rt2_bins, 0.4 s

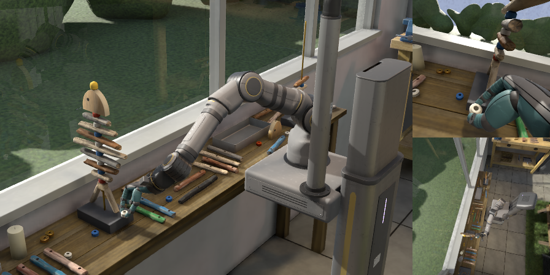R 321 560 86, 12 52 -85, 98 -22 0, 9, tips 13 22 104, 13 51 105, 6 37 53. Base. Camera -734 1470 957, 58 -70 -42, -77 -64 0

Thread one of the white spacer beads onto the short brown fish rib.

0 145 58 159 129 128 94 255 128 128 128 128 128 128 128 128 128 128 128 128
